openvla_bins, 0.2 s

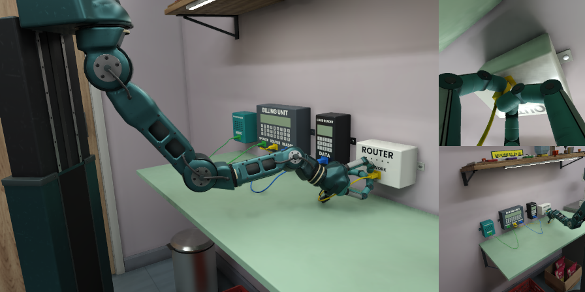R 439 81 997, 97 -10 20, -16 -95 28, 12, tips 0 -16 137, -9 -5 117, -14 8 136. Base. Camera 420, -6 -97 -22

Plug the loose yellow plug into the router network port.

121 128 130 128 125 127 22 128 123 127 137 133 133 124 130 128 128 128 128
